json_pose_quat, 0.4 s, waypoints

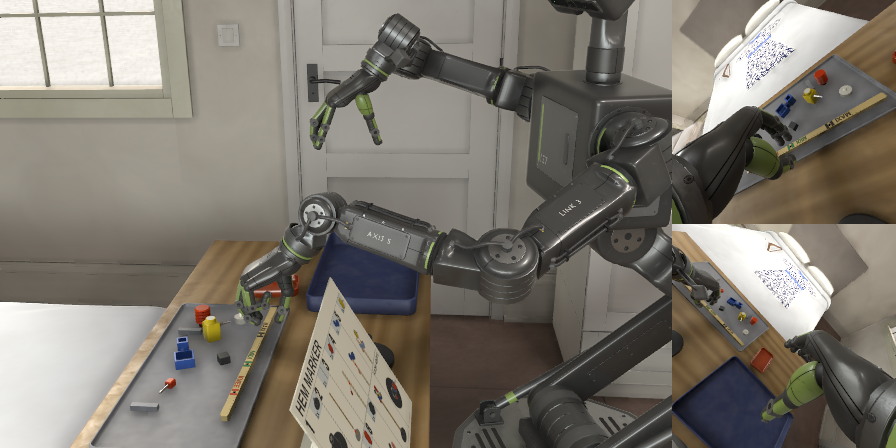R 456 -118 325, 0 0 -100, 100 0 0, 96, tips 15 -12 123, 21 106 124, 4 106 125, -13 107 122, -28 104 102. L 638 142 96, 0 -2 -100, -97 23 0, 21, tips 15 -29 124, 24 -65 125, 7 -65 125, -10 -40 66, -21 -39 60. Base. Camera 671 1340 712, -12 -93 -35, -99 14 -3
{"right": {"position": [0.456, -0.118, 0.325], "rotation": [0.001, 0.707, 0.707, -0.001], "gripper": 0.096, "thumb": [0.015, -0.012, 0.123], "index": [0.021, 0.106, 0.124], "middle": [0.004, 0.106, 0.125], "ring": [-0.013, 0.107, 0.122], "little": [-0.028, 0.104, 0.102]}, "left": {"position": [0.638, 0.142, 0.096], "rotation": [0.006, 0.619, -0.785, 0.005], "gripper": 0.021, "thumb": [0.015, -0.029, 0.124], "index": [0.024, -0.065, 0.125], "middle": [0.007, -0.065, 0.125], "ring": [-0.010, -0.040, 0.066], "little": [-0.021, -0.039, 0.060]}, "base": [0.000, 0.000, 0.000]}

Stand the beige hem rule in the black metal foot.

{"right": {"position": [0.456, -0.118, 0.326], "rotation": [0.001, 0.707, 0.707, 0.000]}, "left": {"position": [0.669, 0.126, 0.052], "rotation": [0.001, 0.609, -0.793, 0.009], "gripper": 0.022, "thumb": [0.015, -0.028, 0.124], "index": [0.024, -0.066, 0.125], "middle": [0.007, -0.066, 0.125]}}
